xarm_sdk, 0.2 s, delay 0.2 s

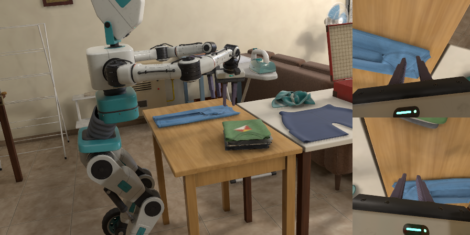R 566 -172 98, -1 19 -98, -98 18 4, 32. L 580 48 85, 2 -19 -98, 93 37 -5, 33. Base. Camera -39 -1706 582, 20 93 -31, 97 -24 -9
right.set_servo_cartesian([566.0, -172.0, 97.8, 177.5, 10.5, -100.9])
right.set_gripper_position(212)
left.set_servo_cartesian([580.1, 47.7, 84.7, -176.9, 10.5, 112.4])
left.set_gripper_position(216)
base.move(0.0, 0.0, 0.0)

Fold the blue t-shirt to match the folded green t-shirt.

right.set_servo_cartesian([596.3, -130.9, 82.6, 178.6, 11.3, -96.9])
left.set_servo_cartesian([601.7, 54.8, 74.2, -178.0, 11.3, 103.1])
